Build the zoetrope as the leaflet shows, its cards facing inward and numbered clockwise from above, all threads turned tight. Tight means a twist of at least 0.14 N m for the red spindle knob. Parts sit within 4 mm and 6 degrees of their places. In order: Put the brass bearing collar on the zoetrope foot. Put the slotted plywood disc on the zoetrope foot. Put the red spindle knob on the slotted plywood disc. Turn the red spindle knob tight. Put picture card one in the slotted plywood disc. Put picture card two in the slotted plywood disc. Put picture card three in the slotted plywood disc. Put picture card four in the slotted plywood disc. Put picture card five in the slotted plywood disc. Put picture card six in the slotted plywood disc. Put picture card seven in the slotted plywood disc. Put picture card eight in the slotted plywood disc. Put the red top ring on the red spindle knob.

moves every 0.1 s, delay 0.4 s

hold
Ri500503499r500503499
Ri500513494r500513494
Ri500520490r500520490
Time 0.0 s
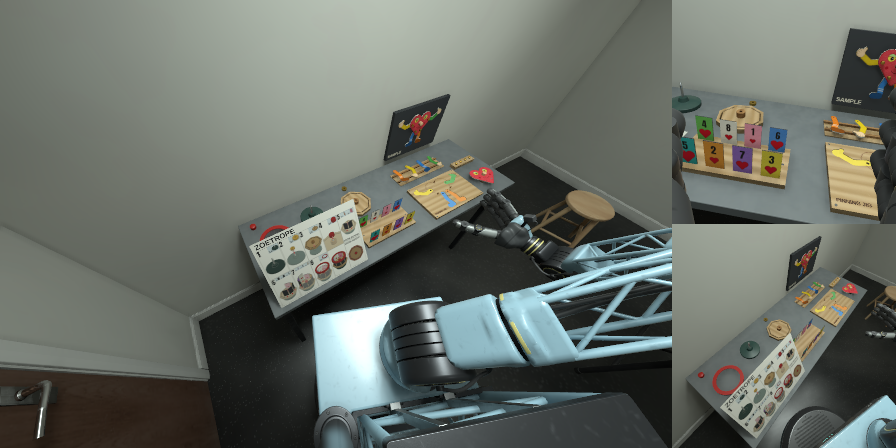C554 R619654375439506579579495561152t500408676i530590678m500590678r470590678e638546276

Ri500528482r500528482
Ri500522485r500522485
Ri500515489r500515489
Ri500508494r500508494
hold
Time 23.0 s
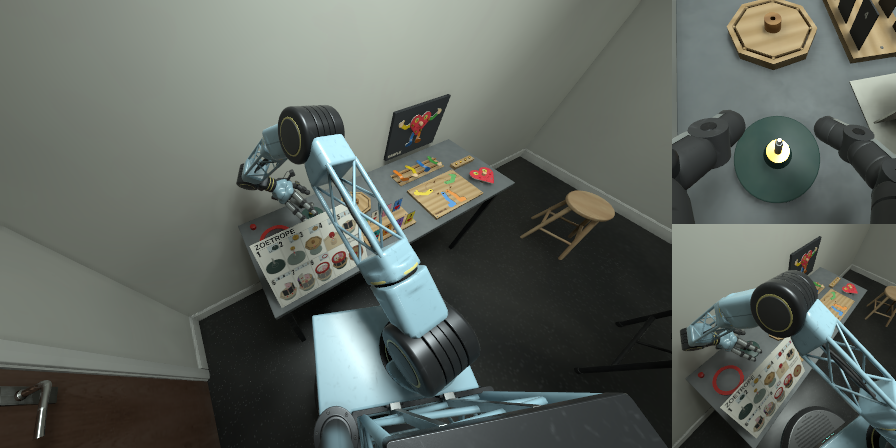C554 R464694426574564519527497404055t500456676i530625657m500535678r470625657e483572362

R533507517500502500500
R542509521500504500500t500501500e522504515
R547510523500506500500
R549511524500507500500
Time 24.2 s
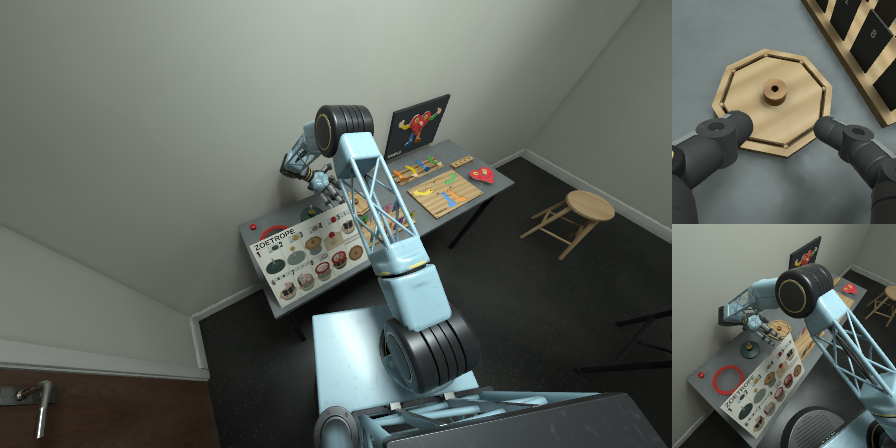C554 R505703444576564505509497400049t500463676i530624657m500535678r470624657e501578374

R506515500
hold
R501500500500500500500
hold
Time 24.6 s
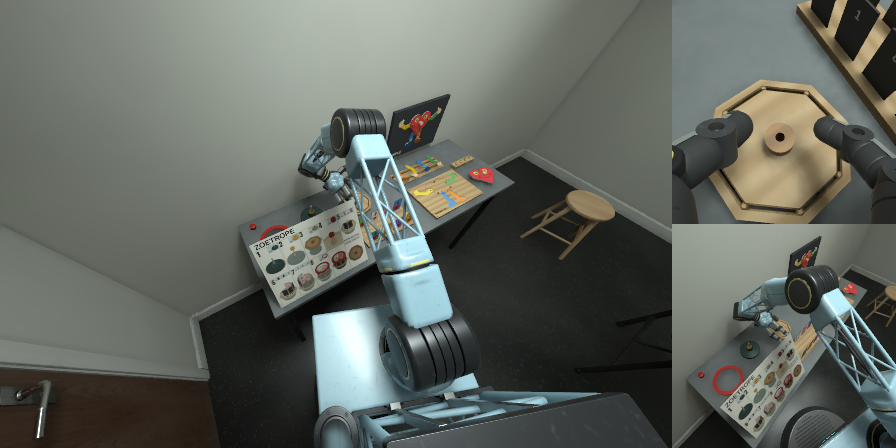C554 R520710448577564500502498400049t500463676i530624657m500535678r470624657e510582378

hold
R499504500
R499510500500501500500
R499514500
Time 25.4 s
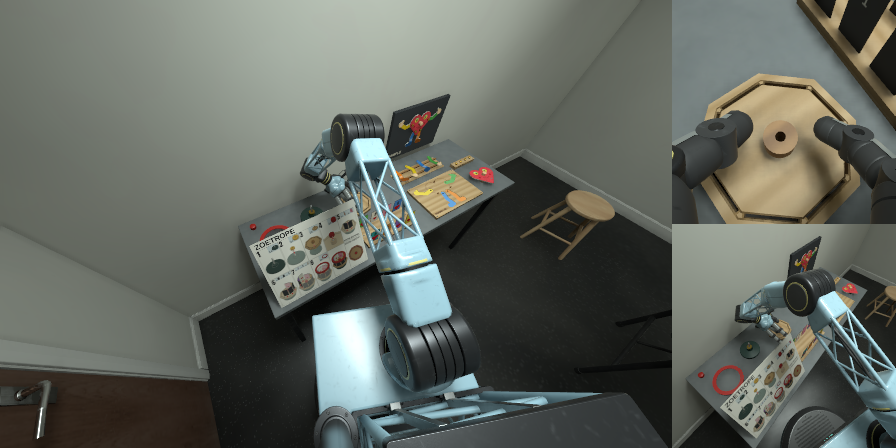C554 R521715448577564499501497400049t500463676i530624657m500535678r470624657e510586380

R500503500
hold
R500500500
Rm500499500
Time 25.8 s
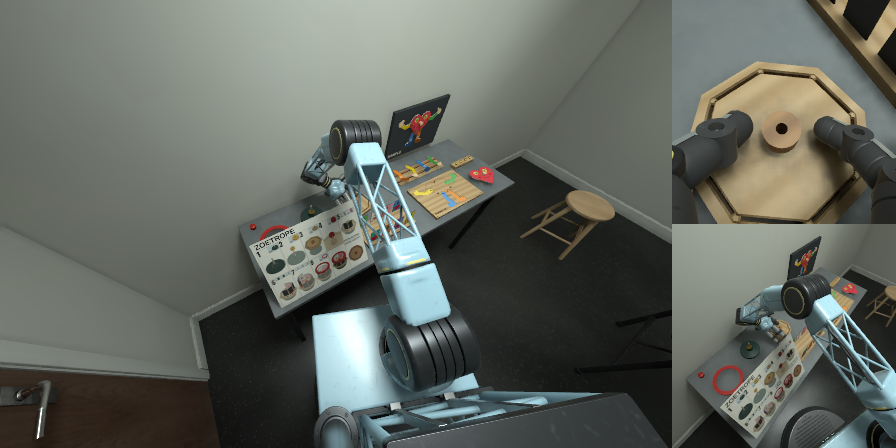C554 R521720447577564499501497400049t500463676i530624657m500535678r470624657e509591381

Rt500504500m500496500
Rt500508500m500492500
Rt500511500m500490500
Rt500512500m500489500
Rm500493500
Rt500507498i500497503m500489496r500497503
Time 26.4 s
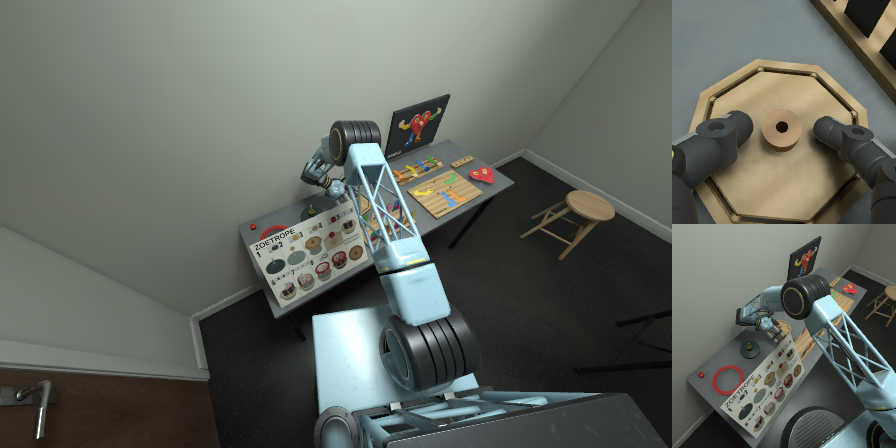C554 R521721448577564499501497400047t500463676i530624657m500534678r470624657e509591381

Rt500516493i500494505m500472487r500494505
Rt500526487i500493506m500458477r500493506
Rt500527487i500492506r500492506
Rt500529487i500492506m500458478r500492506
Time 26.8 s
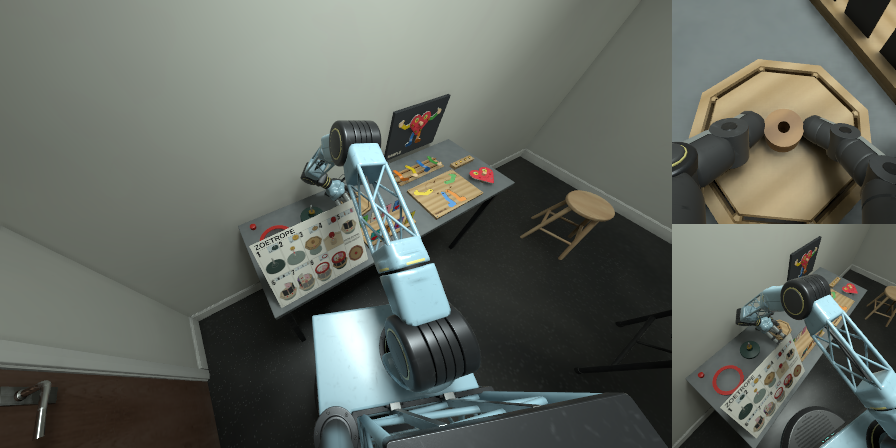C554 R521721448577564499501497400028t500473676i530624657m500525679r470624657e509591381

Ri500492506r500492506
Ri500492505r500492505
R500494500i500492505r500492505
R499487500i500492505r500492505
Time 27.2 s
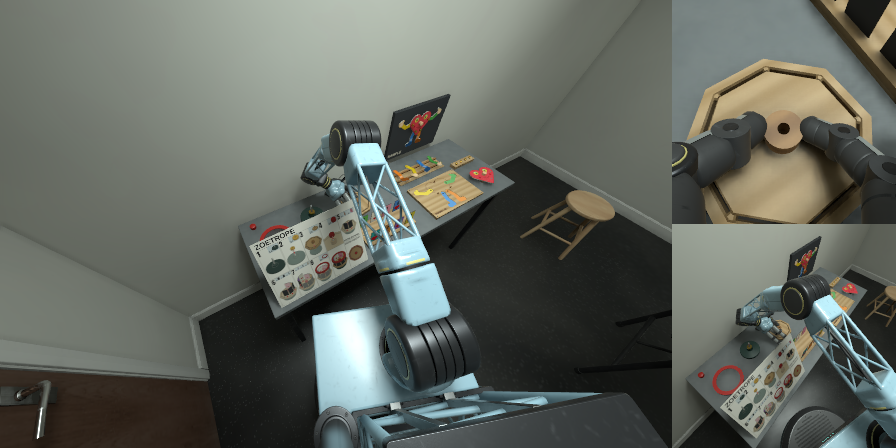C554 R521721448577564499501497400024t500475675i530618663m500522676r470618663e509591381

R494479500i500492505r500492505
R487474499500499500500i500492505r500492505
R477471497500497500500
R468468494500496500500
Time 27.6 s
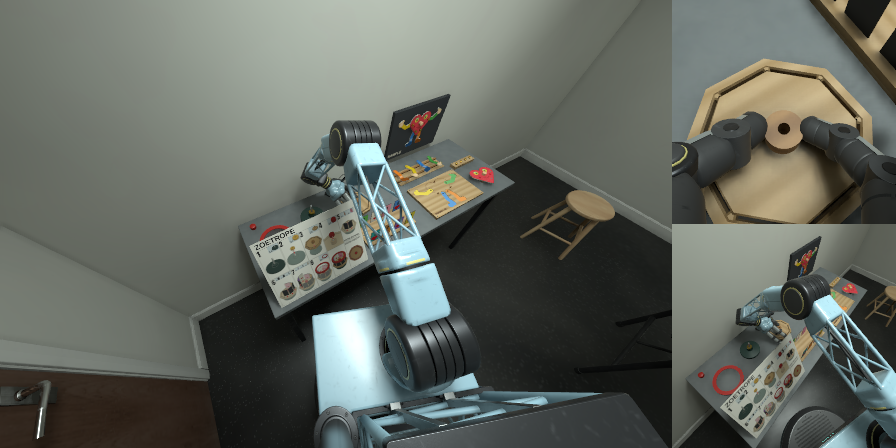C554 R521720447577564499501497400024t500475675i530608669m500522676r470608669e509591381

R462468490499495500500e487480488
R459470486499495500500e487479486
R460472483500494500500
R459473481500494499500
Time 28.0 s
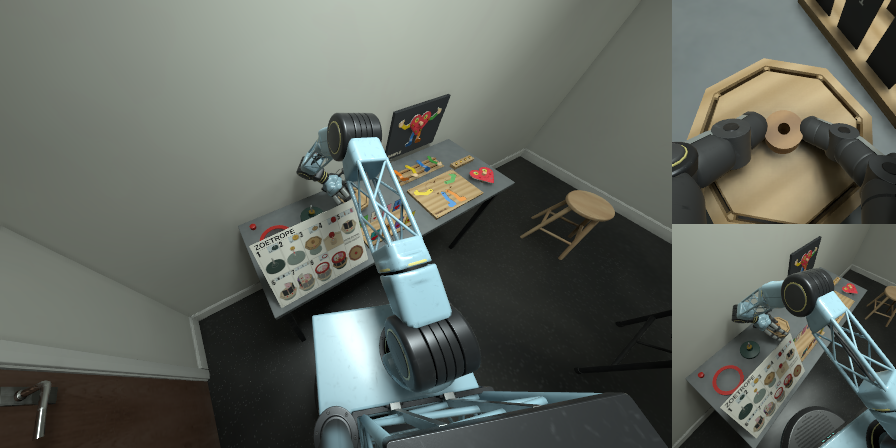C554 R516711447577564501503498400024t500475675i530599675m500522676r470599675e507584378

R457476479500494499500
R456480478500495500500
R455486478500494500500
R454492478500494500500
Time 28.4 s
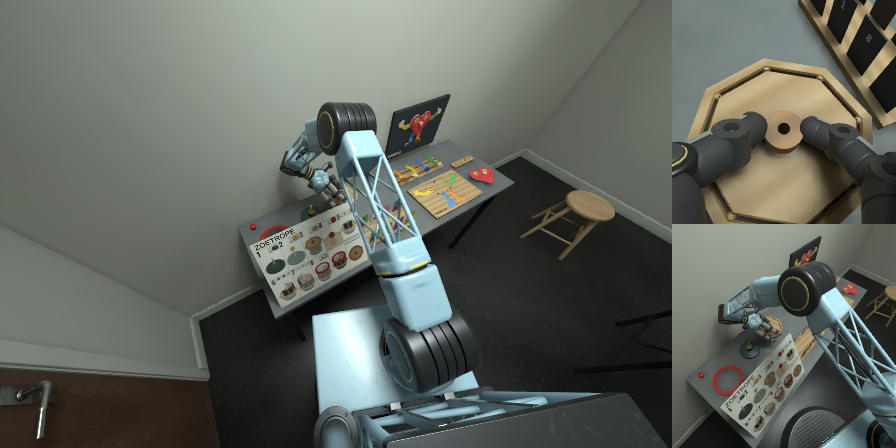C554 R500698442576565507511497401024t500475675i530598675m500522676r470598675e502575372

R456498480500494500500
R462501483500496500500e481506493
R474507488500497500500e487509498
R485512494
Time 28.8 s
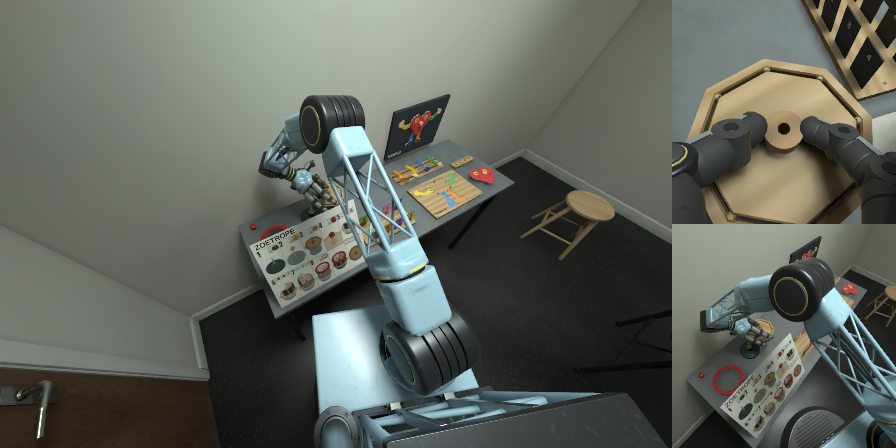C554 R482690434575564513520497402024t500475675i530598675m500522676r470598675e493569365

R494510497
R498504499
hold
hold
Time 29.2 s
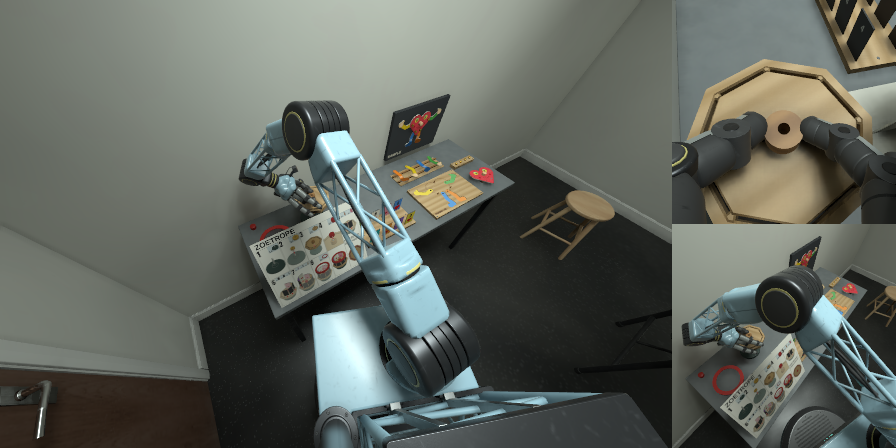C554 R467690427574564519526498404024t500475675i530598675m500522676r470598675e485570362

R501502500
R501505500
R501507500
R500507500
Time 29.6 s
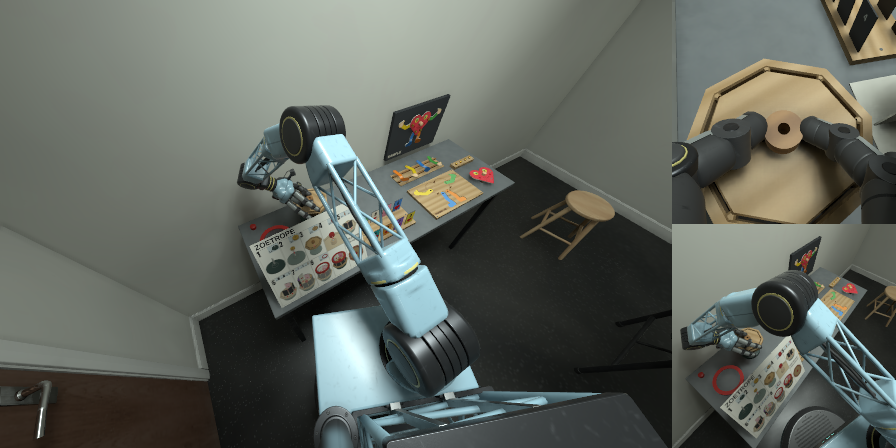C554 R465693426574564519526498404024t500475675i530598675m500522676r470598675e484573362

R500508499
R501510499
R501512500m500459479
R500514500
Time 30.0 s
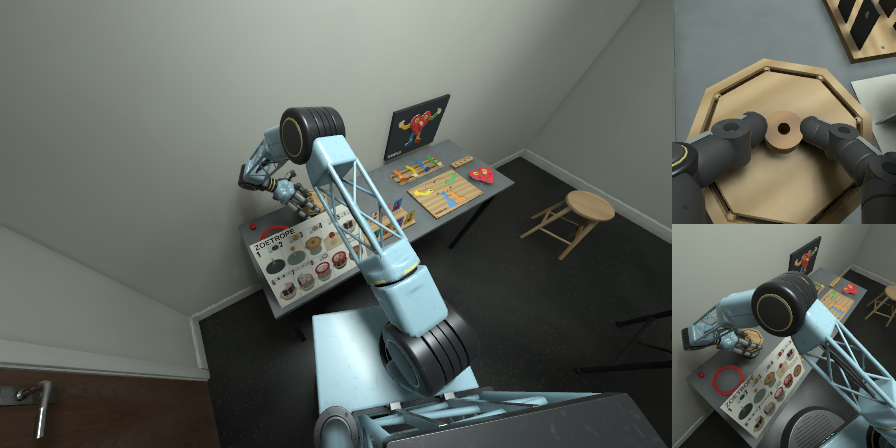C554 R465695426574564519526498404024t500475675i530598675m500522676r470598675e483574363

R500517500
R501523500
R501520500
R500515499
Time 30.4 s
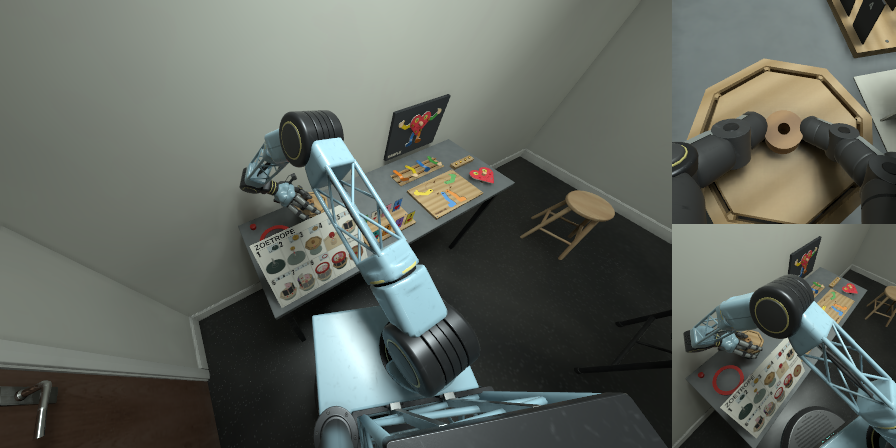C554 R465700426574564519526497404024t500475675i530598675m500522676r470598675e483576364

R500508499501499501500
hold
hold
hold
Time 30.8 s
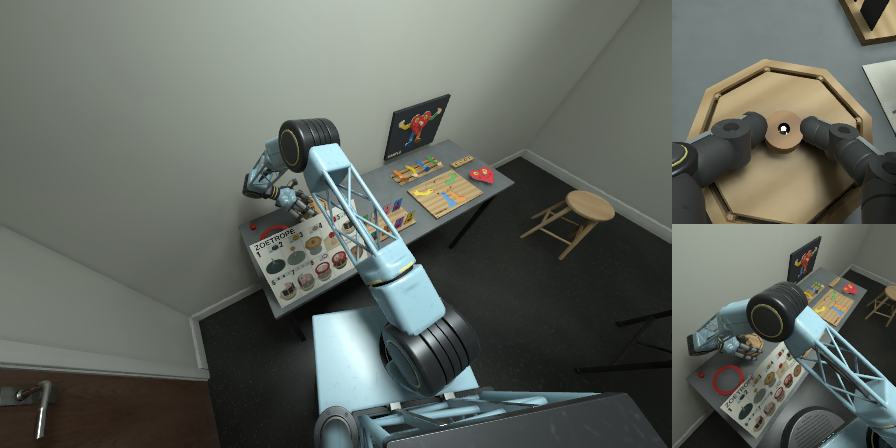C554 R465707426575564519526497404024t500475675i530598675m500522676r470598675e481582365

Rt500515495m500478492
Rt500499500m500499500
Rm500500501
R501501500m500501500
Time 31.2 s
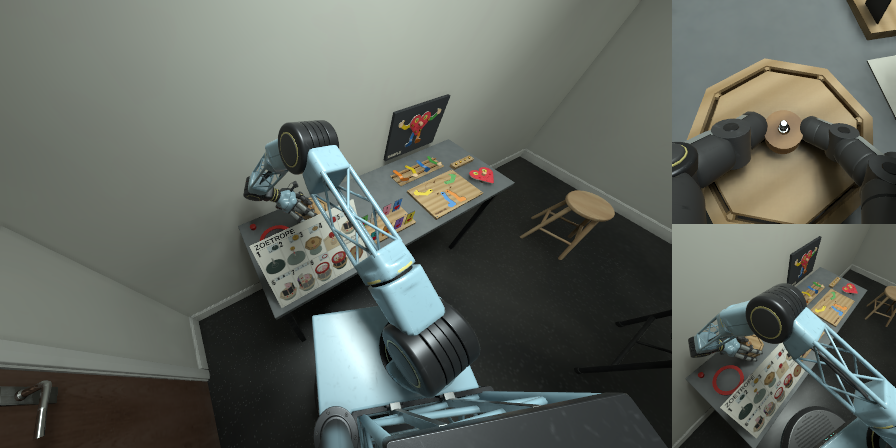C554 R465710426574564520527499404024t500475675i530598675m500522676r470598675e480583365

Rt500500499
Rm500500499
Rt500496500i500502499m500504500r500502499
Rt500492500i500514492m500508500r500514492
Rt500491501i500520487m500508501r500520487
Rt500495501i500518487r500518487
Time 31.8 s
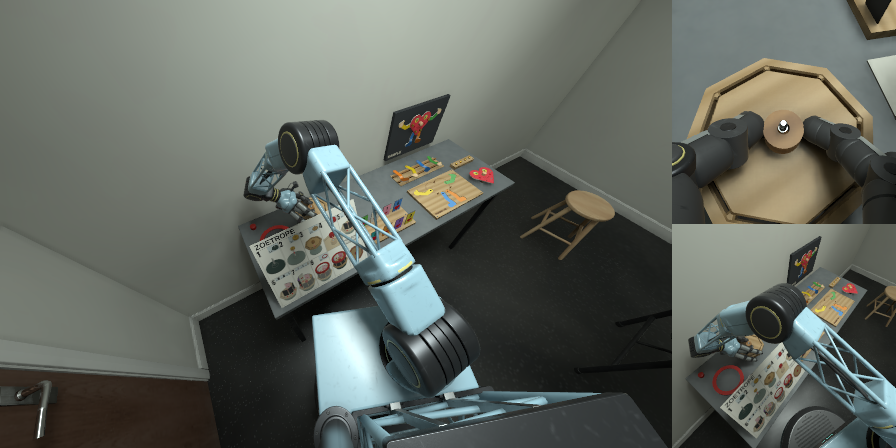C554 R465710426574564520527499404028t500472675i530598675m500524677r470598675e480583365

Rt500499501i500514489r500514489
Ri500509493r500509493
Ri500506495r500506495
hold
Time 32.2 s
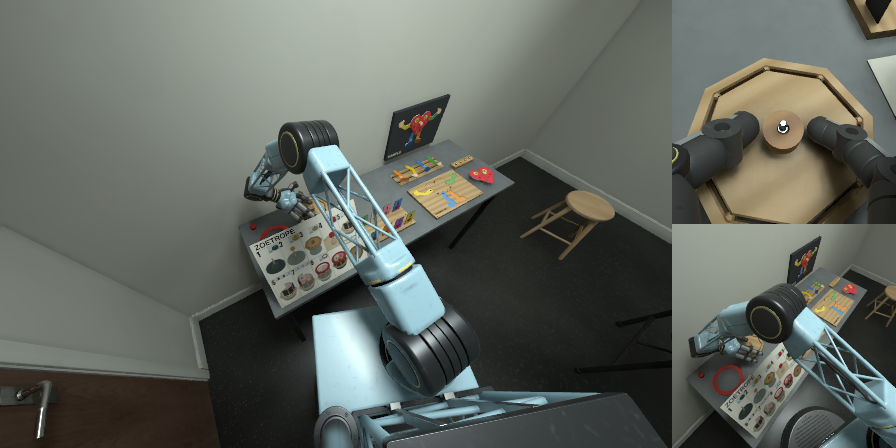C554 R465710426574564520527499404038t500468675i530605672m500529677r470605672e480583365

R500496500
R500490500i500501499r500501499
R500484500
R500483500
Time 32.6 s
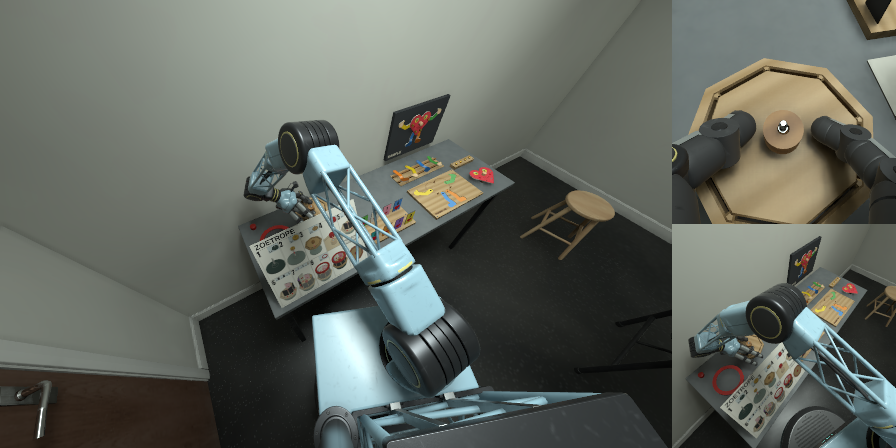C554 R465710426574564520527499404044t500465676i530623658m500532678r470623658e480583365

R500487500
R500493500
hold
hold
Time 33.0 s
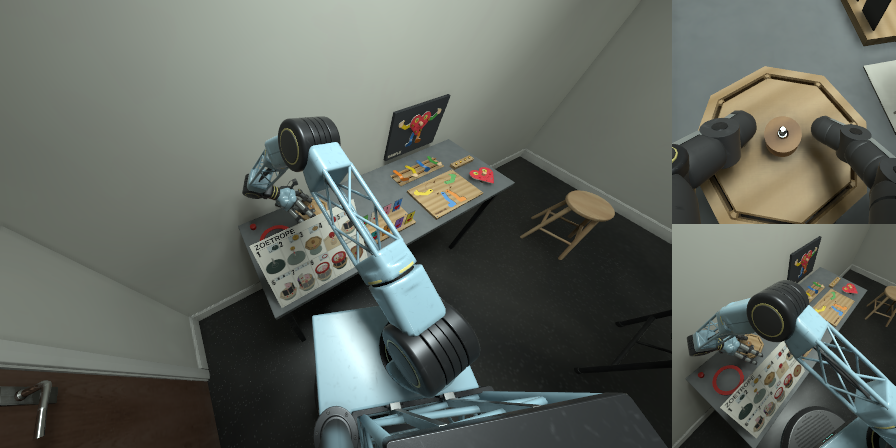C554 R465705426574565520527499404044t500465676i530624657m500532678r470624657e481580364

Rt500499500
Rt500491503i500496504m500508503r500496504
Rt500473506i500485511m500527505r500485511
Rt500454503i500475517m500540503r500475517
Rt500451498i500472517m500548498r500472517
Rt500464494i500479511m500535495r500479511
